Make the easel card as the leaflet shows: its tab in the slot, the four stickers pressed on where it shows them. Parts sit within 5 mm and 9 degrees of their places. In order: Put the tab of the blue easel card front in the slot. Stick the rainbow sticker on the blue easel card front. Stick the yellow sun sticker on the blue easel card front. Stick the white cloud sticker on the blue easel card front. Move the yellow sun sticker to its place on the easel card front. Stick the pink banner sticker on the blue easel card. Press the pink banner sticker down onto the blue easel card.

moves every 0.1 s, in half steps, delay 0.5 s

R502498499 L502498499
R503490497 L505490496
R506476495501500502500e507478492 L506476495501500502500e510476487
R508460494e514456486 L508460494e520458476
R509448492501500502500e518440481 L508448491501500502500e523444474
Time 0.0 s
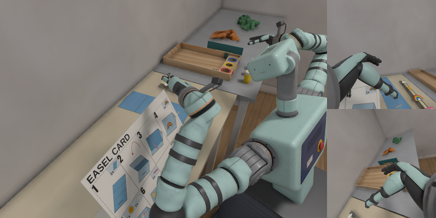C540 R598612503411534531540522589081t513490603i518589604m503590605e688620497 L510605407522551583586529459080t513510603i518411604m503411605e498645315

R506444495e515434477 L505444493e522438477
R502448499e515434477 L502448499e519438479
R500456500e517436476 L498456501e518444481
R500460503e517438476 L498460501e516448482
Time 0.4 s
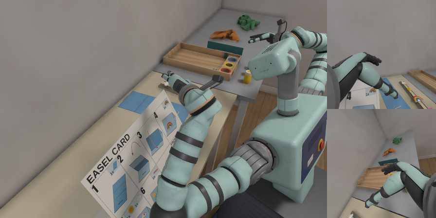C540 R598609503411534532540522589081t513490603i518589604m503590605e688619496 L510602406522551583586530459080t513510603i518411604m503411605e499642314

R501460502e515440477 L500460500e516450485
R502460499e514438476 L502460499e516448485
R502462499e513436474 L500462500e516448485
R501464502e513434472 L498464501e514448486
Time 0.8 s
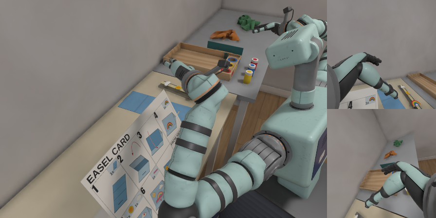C540 R599597502411533532540522589081t513490603i518589604m503590605e692604491 L512590405522551583586530459080t513510603i518411604m503411605e504629309

R500472503499500498500e512432470 L497470503499500498500e513452487
R498484501e508442475 L497484503e511466488
R498496501e504470486 L500496503
hold
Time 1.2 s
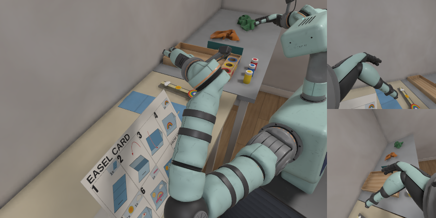C540 R598588502411533532540522589081t513490603i518589604m503590605e695590486 L511582406522551583586530459080t513510603i518411604m503411605e508617305

hold
R503494500 L502494499
R503494497500500500500
R505494496 B500502503
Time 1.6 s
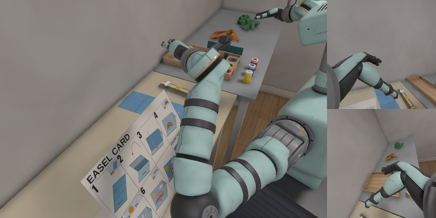C540 R598584503411534532540522589081t513490603i518589604m503590605e698576480 L510577406522551583586529459080t513510603i518411604m503411605e511607302

B502509513
B504519527
B506529542
B507537554
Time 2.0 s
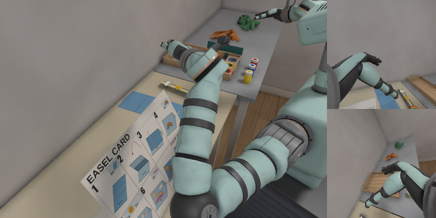C540 R597585504411534532540522589081t513490603i518589604m503590605e698576479 L510577407522551583586529459080t513510603i518411604m503411605e511607302

B508543563
B509547568
B509548570
B508547568
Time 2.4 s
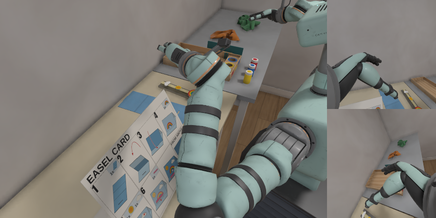C540 R587585500410534526535522591081t513490603i518589604m503590605e690576480 L505577398517552584588530464080t513510603i518411604m503411605e511607295

B507543562
B507537553
B506528542
B504519528
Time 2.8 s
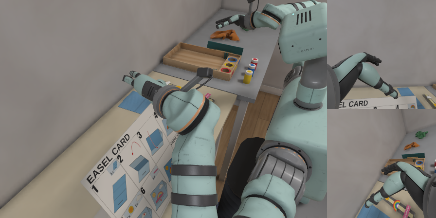C540 R546584477406534508516522596081t513490603i518589604m503590605e655575479 L486577361500551586594529482080t513510603i518411604m503411605e513607264

B502509513
hold
hold
hold
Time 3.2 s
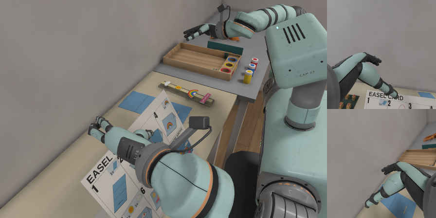C540 R515584449406534491499521598081t513490603i518589604m503590605e620576472 L477577324485551585596529500080t513510603i518411604m503411605e521607234

hold
hold
hold
hold
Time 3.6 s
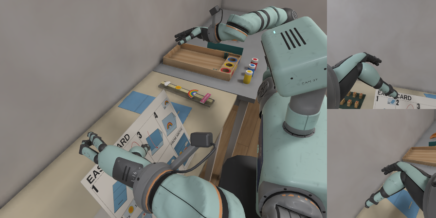C540 R510584444407534488495522597081t513490603i518589604m503590605e610577469 L476577318482551584596529503080t513510603i518411604m503411605e525606225

hold
hold
hold
Rm500497500
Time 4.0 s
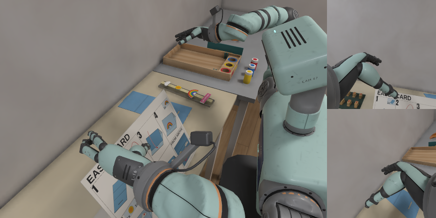C540 R510584444407534488495522597081t513490603i518589604m503590605e610576469 L476577318482551584596529503080t513510603i518411604m503411605e525607226

Ri498500500m500480498
Ri496500500m500457483
Ri496500500m502453463
Ri497500500m502471463
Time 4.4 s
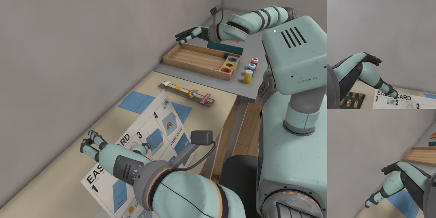C540 R510584444407534488495522597081t513490603i518589604m503590605e610576469 L476577318482551584596529503080t513510603i518411604m503411605e525607226

Rm502489477
hold
Rm500499495
hold
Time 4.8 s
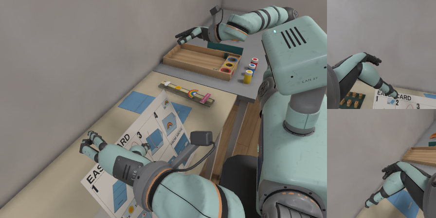C540 R510584444407534488495522597070t513490603i515589604m503556596e610576469 L476577318482551584596529503080t513510603i518411604m503411605e525607226

Lt509494502i500496498m500498500
Lt536473499i501487494m500491498
Lt550447486i503476485m500478494
Lt538428469i504474481m500471487
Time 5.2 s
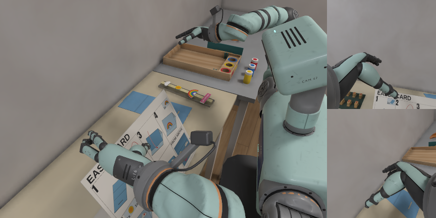C540 R510584444407534488495522597061t513490603i513589604m505537566e610576469 L476577318482551584596529503080t513510603i518411604m503411605e525607226

Lt501426460i504480483m500476487
Li502489489m500486490
Lm500493494
Li500498497m500495495
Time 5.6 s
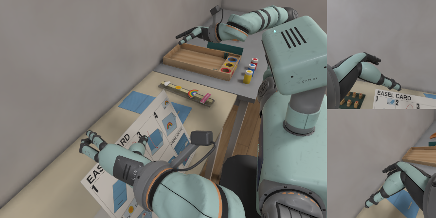C540 R510584444407534488495522597061t513489603i513589604m505537562e610576469 L476577318482551584596529503079t536497605i518404601m503405604e525607226

R502498500t500501500i500499500 L502498500t495497499m500496496
R495502495486492501500t500507501i500494501 L498516502499506496500m500497497
R485508489470482502500t500510499i500489496 L495542507500512492500
R476510481452474506500t500512494i500485489 L499566523500522488500t499499499
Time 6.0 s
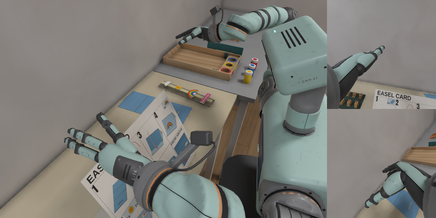C540 R510584444407534488495522597061t513489603i513589604m505537562e610576469 L476577318482551584596529503026t554418565i522381584m503377591e525607226

R470506472436468509500t500513487i500487487 L504584538497532484500
R472494465425466513500t500510488i500490491 L515592552497540484500t501500499
R476482464422466516500t500511492i500497496 L530594565499546484500e476522513
R481470469420468518500t500506497i500497499 L547588578497550484500t499500500e457520521
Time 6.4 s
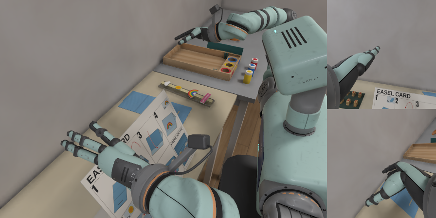C540 R509585443407532481491529595054t513494604i513584605m505537562e610577470 L476580319485552584596527500025t547413563i522380582m503372586e524608226

R487460474416472517500t500503499i500496500 L559578588497552486500t499500500e436522538
R489454484416474517500i500498500 L572570593496554489500e419538555
R489450494416478517500t500506498i501494498m500500499 L585562597493556493500e407550576
R487450507414482518500t500502500i500499500m500499500e455584519 L594552599489554498500e402550600
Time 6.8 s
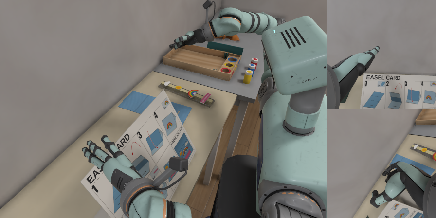C540 R502585435414507449467568565030t513509592i513567592m505537562e607588476 L478600328514553584595516474024t547413562i522380581m503372586e523615226

R487452517413486516500t500504499i500495499m500500499e452584514 L597546603486548501500e402542620
R486458529413490512500t501499501i500502501m500500501e460566506 L593544607483542506500e408526639
R483466538412492510500e482526502 L590544610480538512500e420510657
R479478537420492506500e522438496 L577542605479528517500e438494658
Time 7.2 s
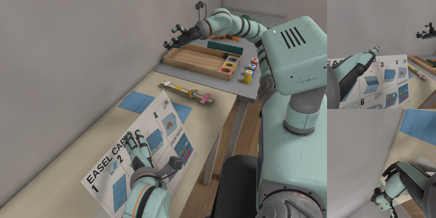C540 R499574431428461443449586506024t513514591i513564591m505537562e604599480 L493617348550552569579506438024t546413562i522380581m503372586e510622234

R479490539429496504500t500499500e529406490 L565540597479520519500e459484647
R479498545429500502500e499452494 L556542595478514523500e477476648
R465512558422504498500 L546552607475508530500e492466659
R452532565415506493500 L539564621473502538500e510458669
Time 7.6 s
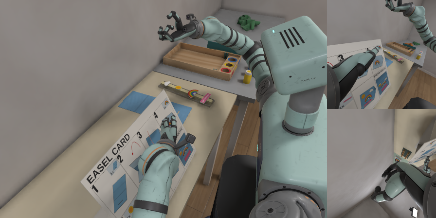C540 R495564437437426477443564449020t514517590i514562591m505537562e595615483 L514629370570559541552498414024t546413562i522380581m503372586e489631260

R446554564414508487500 L529574623473494546500e533454669
R443572559415510483500 L519582614474488554500e555456658
R441590549416512478500 L508590598478484562500
R441604541418514476500 L498590578484484560500
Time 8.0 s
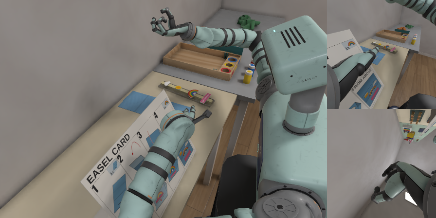C540 R489562449440423520443524421022t514516591i514564591m505537563e598603482 L528640392564574518539489408024t546413562i522380581m503372586e479628293

R442614534423516473500 L494576550491488547500
R442622528426518468500e435548483 L493554526498492531500
R445626521430518467500e439542480 L496528511501494516500
R453630518432518465500e444540477 L498510502502498508500
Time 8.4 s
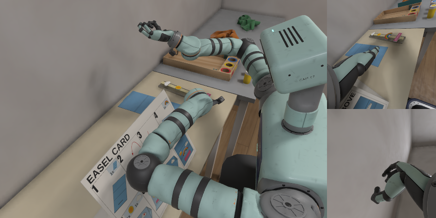C540 R476578465437459566437477425022t514516591i514564591m505537563e587612483 L532659418534594501547484413024t546413562i522380581m503372586e485618330

R460632516431520463500e445536472
R468628513431522463500e445530470
R475622509433522463500
R482616510435522462500
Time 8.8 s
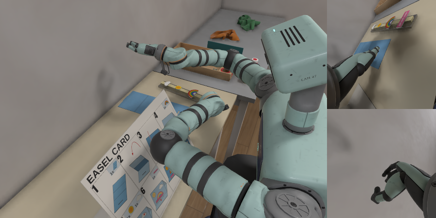C540 R463607474444516581422457455022t514516591i514564591m505537563e572624481 L530675428505600495556493418024t546413562i522380581m503372586e498617348

R489604504436524464500
R496592499436524468500
R503578493438522474500
R508566488443518479500
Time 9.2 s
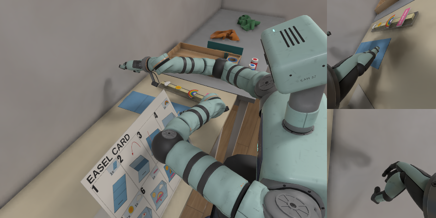C540 R455638478469568566406467489022t514516591i514564591m505537563e560631475 L530676428503600496557495418024t546413562i522380581m503372586e500618350

R510554488458514486500
R508540490474510493500
R505522493487506497500
R503506495496502499500
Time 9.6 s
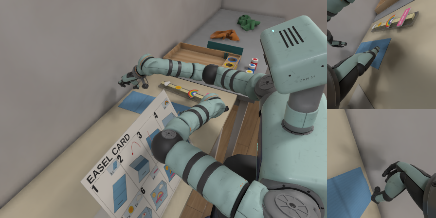C540 R454663478499596527402495517022t514516591i514564591m505537563e550635468 L530676428503600496557495418024t546413562i522380581m503372586e500618350

hold
hold
hold
R502496498
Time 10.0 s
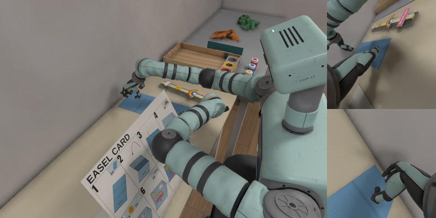C540 R456675475510599498404510526022t514516591i514564591m505537563e547638465 L530676428503600496557495418024t546413562i522380581m503372586e500618350

hold
R503494495 L504496497
R503492493 L503494495
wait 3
R500502500 L502524500e506496507
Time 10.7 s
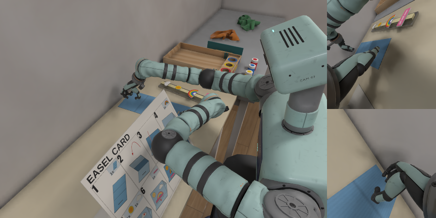C540 R456675475510599497404511526022t514516591i514564591m505537563e547639465 L530676428503600496557495418024t546413562i522380581m503372586e500618350

R496510503 L504550499e510506510
R495512503 L504548499e509520506
R494510501 L505534497
R494510501 L516516489
R496510501 L531502481
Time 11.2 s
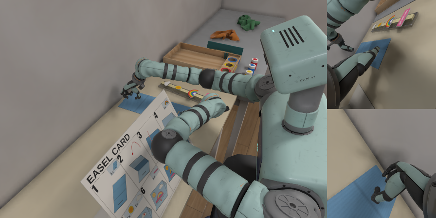C540 R456675474510599497404511526022t514516591i514564591m505537563e547638465 L530676428503600496557495418024t546413562i522380581m503372586e500618350

R498508498 L536498478m501501502
R498506500 L534500479
L523512485m501502502e504522501
L512522489m501503503e504530497
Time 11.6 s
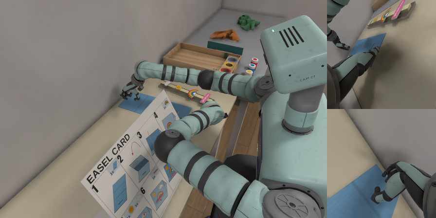C540 R454678475510599497404511526022t514516591i514564591m505537563e545639463 L531686428503600496557495418024t546413562i522380581m503371586e501620351

L507516493e502520498
L503510495m501505507
L502506498495500497500m502506509
Lm502508510
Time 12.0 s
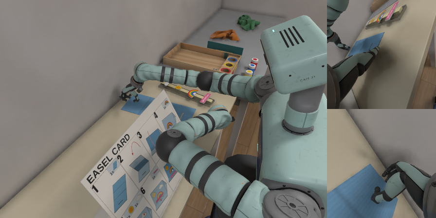C540 R453681476510599497404511526022t514516591i514564591m505537563e544640462 L538687424503600496557495418025t546413562i522380581m503369583e503620352

Li501503504m502509512
R499498496 Lm502511513
R492506489500496500500 Li500504505
R485512485500492500500 Li500504505m502512514
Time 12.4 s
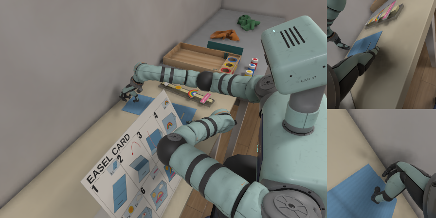C540 R453681476510599498404511526022t514516591i514564591m505537563e544640462 L539689423501600498557498418029t546413562i522377578m503365576e503624352

R487514488500492500500 L503506495m502512514
R496512493 Lm502513515
R507506493 Lm502514515
R515500493 Lm501515516
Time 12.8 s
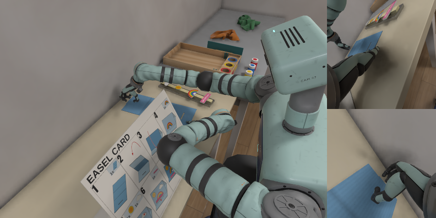C540 R453681476510599497404511526022t514516591i514564591m505537563e544640462 L539689423501600498557498418029t546413562i523378579m503365577e503624352

R517496492 Lm501516517
R517496492 Lm501516517
R517498492i500499500 Lm501516517
R514498491 Li500503503m500516517
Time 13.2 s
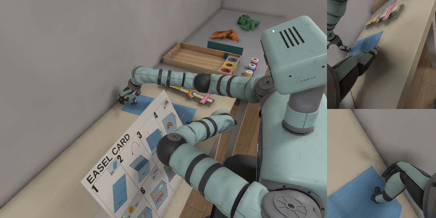C540 R450685474511599498403511521022t514516591i514564591m505537563e541640459 L539689423501600499557498418028t546413562i523378580m504366578e503624352

R511500494i500495499 Lm499517517
R507498496i501493499 Li499503502m498518518
R506492499i501491499 Li499503502m497519518
R504482499i501490498 Lm497520519
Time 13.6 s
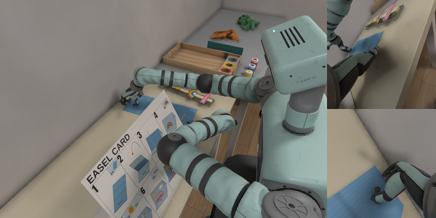C540 R453685473510599498403510522023t514516591i513566592m505537563e544642461 L539689423501600499557499418027t546413562i522379581m505367580e503624352

R505468497 Li499501501m496520518
R511462494i502489498
R515460493i502489497 Lm495521518
R519460492i502488497 Li498499500
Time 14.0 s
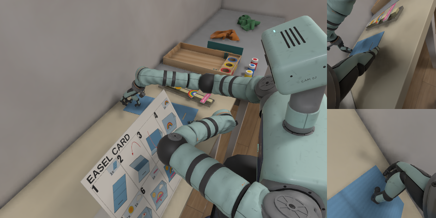C540 R455685472510599498403510522025t514515591i513569592m505537563e546643462 L539688423500600500557500418025t546413562i523381583m507369582e503624352

R521464492i502487497 Lm494520517
R519470492i502488497 Lm494520517
R513484493i502488497 L495514497i499500500
R504498499t499496500i501494498 Lm493520516
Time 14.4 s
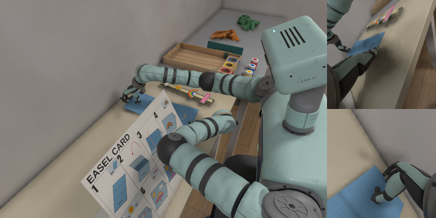C540 R456679471510599498403510522024t514515591i513568592m505537563e547641464 L539688423500600500556501417024t546413562i523382584m507370584e503624352

R487504507t499490504i500502505 L497514496i500499499m492520516
R470506514t499486509i499508513
R469508519500500498500t499489509i499512511 L499514496i501499499m491520516
R482514520499500496500t500494506i500510505 L501514494
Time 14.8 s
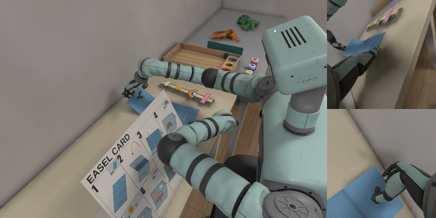C540 R459671470510600498403510522022t514516591i513564591m505537563e550639467 L540688423499600501556501417024t546413562i522381583m507371585e503623352

R496520521499500494500i500509501 L501514494
R504522522499500494500t500499501 L501514494m492520516
R508522519499500494500
R509518514
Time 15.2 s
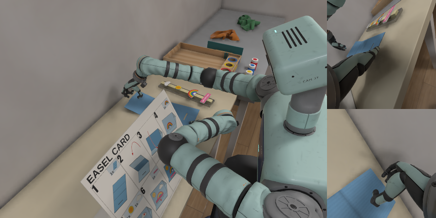C540 R456671472510599498403511521031t513507595i513565597m505537563e547638465 L540688423499600501556501417024t546413562i521380582m506371586e503624352

R506510509502500498500
hold
hold
Lm494521518
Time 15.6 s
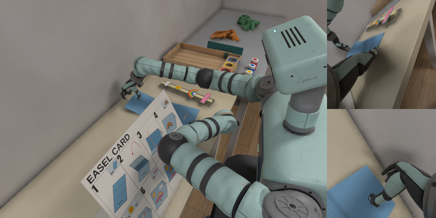C540 R455676477514599496403515521043t513501601i513577602m505537563e543637462 L541688423499600501556501417025t546413562i522380582m504371585e503623352

hold
Lm494522518
R500498498 Lm494522518
hold
